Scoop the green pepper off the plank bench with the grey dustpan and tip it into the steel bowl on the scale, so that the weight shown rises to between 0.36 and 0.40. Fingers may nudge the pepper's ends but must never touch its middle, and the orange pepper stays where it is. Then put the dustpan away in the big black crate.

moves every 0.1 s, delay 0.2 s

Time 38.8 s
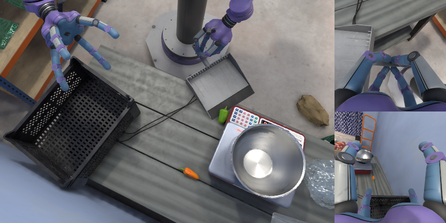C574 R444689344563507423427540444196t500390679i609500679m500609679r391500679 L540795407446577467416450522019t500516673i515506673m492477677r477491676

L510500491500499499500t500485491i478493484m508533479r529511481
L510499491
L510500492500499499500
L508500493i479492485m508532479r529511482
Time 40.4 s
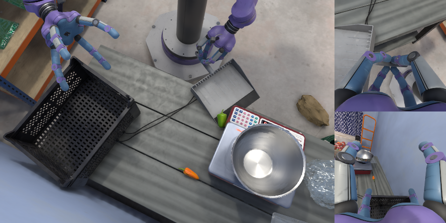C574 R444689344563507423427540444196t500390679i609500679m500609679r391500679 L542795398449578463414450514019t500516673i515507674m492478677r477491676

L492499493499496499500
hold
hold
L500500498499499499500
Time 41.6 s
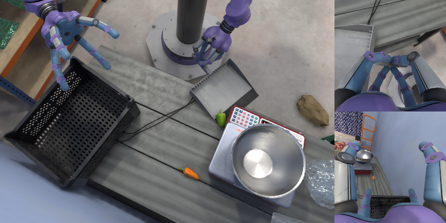C574 R444689344563507423427540444196t500390679i609500679m500609679r391500679 L540795397451578460413451510018t500515673i515506674m492477677r477491676

L509500517499503499500
L509500520499503499500
L509500521499503499500
L508501523499504499500
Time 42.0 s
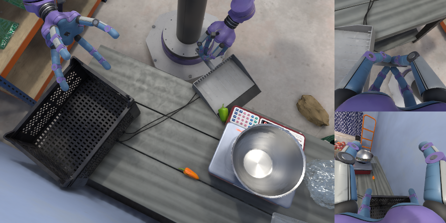C574 R444689344563507423427540444196t500390679i609500679m500609679r391500679 L544795404450578462414451514018t500515673i515506674m491477677r477491676

L507501524499504499500
L507500524498504499500
L508498522497505499500i478490484r531514480
L509495520496505498500
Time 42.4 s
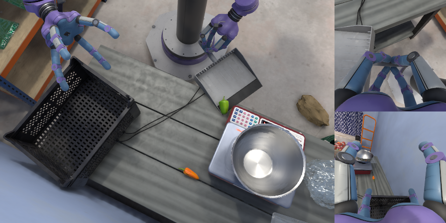C574 R444689344563507423427540444196t500390679i609500679m500609679r391500679 L548795413449578463414452518018t500515673i515506674m491477677r477491676

L510492517495505498500
L510489514494505498500m511534478
L508490509494504498500
L505493506495503498500
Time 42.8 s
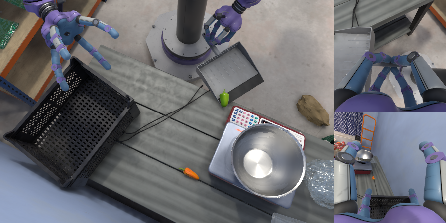C574 R444689344563507423427540444196t500390679i609500679m500609679r391500679 L552793422447577464415454528018t500515674i514505674m489477677r476491676

L503497503
Li478495483r530509481
L500499500498500500500
hold
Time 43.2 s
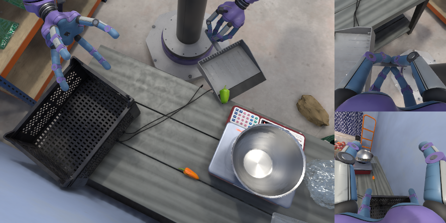C574 R444689344563507423427540444196t500390679i609500679m500609679r391500679 L554791424447576463416457533018t500515674i514505674m489477678r476491676

hold
L500499500498500499500
hold
hold
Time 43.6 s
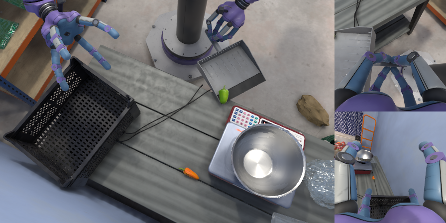C574 R444689344563507423427540444196t500390679i609500679m500609679r391500679 L554790424446575462416457533018t500515674i514506674m490477678r477491676

hold
hold
hold
hold
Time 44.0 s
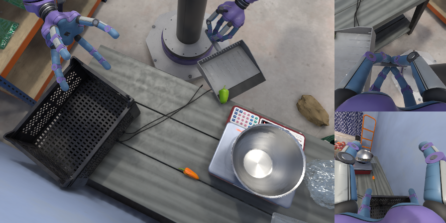C574 R444689344563507423427540444196t500390679i609500679m500609679r391500679 L554790424446575462416457533018t500515674i514506674m490477678r477491676

hold
hold
hold
hold
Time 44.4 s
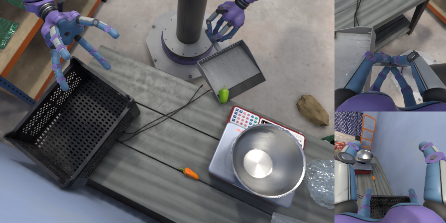C574 R444689344563507423427540444196t500390679i609500679m500609679r391500679 L554790424446575462416457533018t500515674i514506674m490477678r477491676

hold
hold
hold
hold
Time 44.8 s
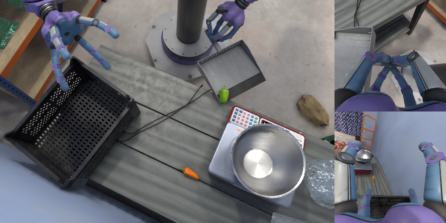C574 R444689344563507423427540444196t500390679i609500679m500609679r391500679 L554790424446575462416457533018t500515674i514506674m490477678r477491676

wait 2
L503493497497502499500
L508485494496504499500
L513476490495506498500
L516470488494507498500
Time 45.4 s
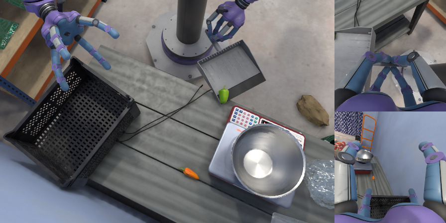C574 R444689344563507423427540444196t500390679i609500679m500609679r391500679 L554790424446575462416457534018t500515674i514506674m489477678r477491676

L517465485494508498500
L517462484494508498500
L516460482495507498500
L515459480496505499500
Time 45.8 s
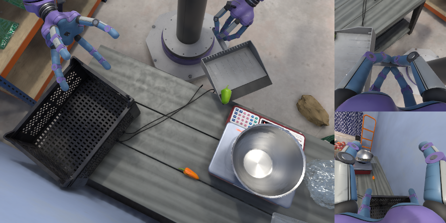C574 R444689344563507423427540444196t500390679i609500679m500609679r391500679 L561777419444574463419461545018t500515674i514506674m489477678r477491676

L514458478498504500500
L513457477499504500500
L513456477498504500500
L513458477498504500500
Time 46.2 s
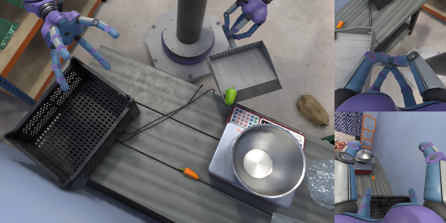C574 R444689344563507423427540444196t500390679i609500679m500609679r391500679 L567760411442574466423464553018t500515674i514506674m490477678r477491676

L513462475499503500500
L514467472499502500500
L516477468
L518487463498501500500
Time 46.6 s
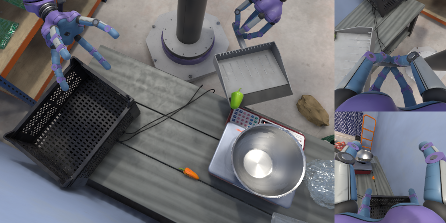C574 R444689344563507423427540444196t500390679i609500679m500609679r391500679 L573742401440574470426463557018t500515674i514506674m490477678r477491676

L519494460499500499500
L519497459
L520498459499500499500
L520498459499500499500
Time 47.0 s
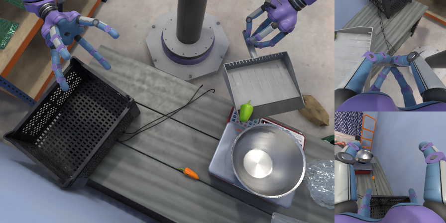C574 R444689344563507423427540444196t500390679i609500679m500609679r391500679 L580735385440575472427463557018t500515674i514506674m490477678r477491676

L519498460499499498500
L518498463499499498500
L515498470
L510499479499500499500
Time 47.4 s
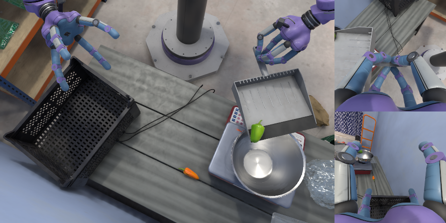C574 R444689344563507423427540444196t500390679i609500679m500609679r391500679 L588735368440576473427462557018t500515674i514506674m490477678r477491676

L505499490
hold
L500500500
hold
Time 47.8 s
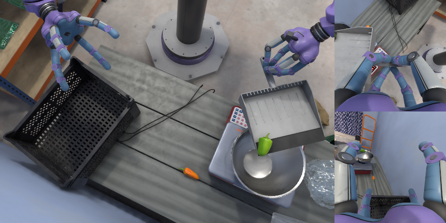C574 R444689344563507423427540444196t500390679i609500679m500609679r391500679 L592734358441577475427462556018t500515674i514506674m490477678r477491676

hold
L499496499500499499500
L498493497502499498500
L498488495505500497500
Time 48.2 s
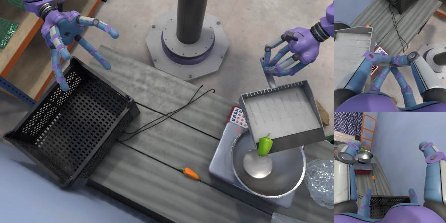C574 R444689344563507423427540444196t500390679i609500679m500609679r391500679 L592734358441577474426462556018t500515674i514506674m490477678r477491676

L497485494507500496500
L497483492509500496500
L498482490509499496500
L500482489509500497500
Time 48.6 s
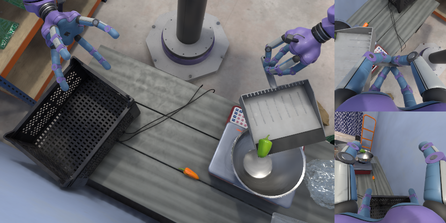C574 R444689344563507423427540444196t500390679i609500679m500609679r391500679 L592730357444581481424461552018t500515674i514506674m490477678r477491676

L501482489509500499500
L502482487508500500500
L502483487508500501500
L502483487508501501500
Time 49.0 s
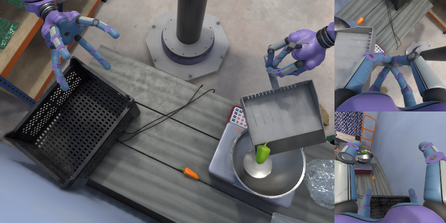C574 R444689344563507423427540444196t500390679i609500679m500609679r391500679 L591724354448585492423457546018t500515674i514506674m490477678r477490676

L502483487508501501500
L502483488508500501500
L502485489507500501500
L502488491505500500500
